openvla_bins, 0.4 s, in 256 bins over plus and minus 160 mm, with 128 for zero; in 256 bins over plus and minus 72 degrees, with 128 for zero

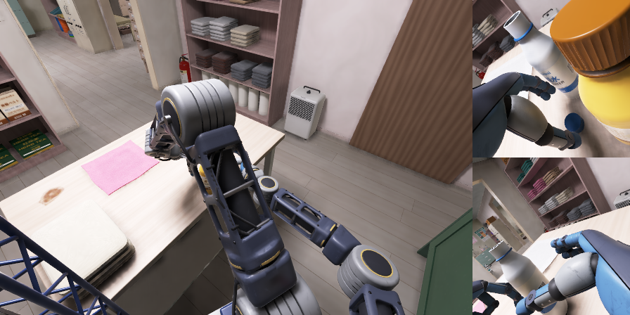R -39 -13 827, -92 -22 33, 39 -63 67, 81, tips 13 -10 103, 18 89 104, 3 90 105, -11 90 102. L -146 31 841, 20 75 63, -30 66 -69, 64, tips 13 -1 105, 20 -78 106, 5 -77 105, -9 -34 55. Camera 1397, 0 -73 -69

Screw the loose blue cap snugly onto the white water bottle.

128 128 128 128 128 128 255 128 128 128 128 128 128 128 128 128 128 128 128 127 146 150 128 128 128 131 128 119 128 128 138 128 128 139 128 128 128 128
